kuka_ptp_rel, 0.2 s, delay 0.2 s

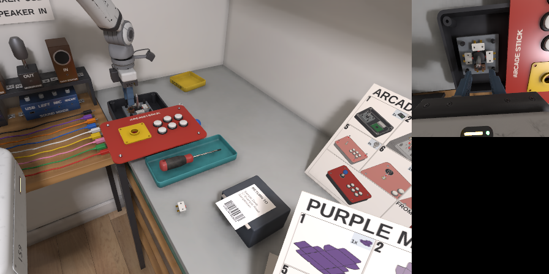R joints -47 52 88 0 40 -134, 475 443 79, 0 1 -100, 1 -100 -1, 35. Torso joints 570. Base. Camera 316 -346 554, 40 66 -63, 88 -48 6

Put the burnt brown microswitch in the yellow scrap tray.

PTP_REL {A1 0.05, A2 1.15, A3 -0.27, A4 0.01, A5 -0.88, A6 -0.06}
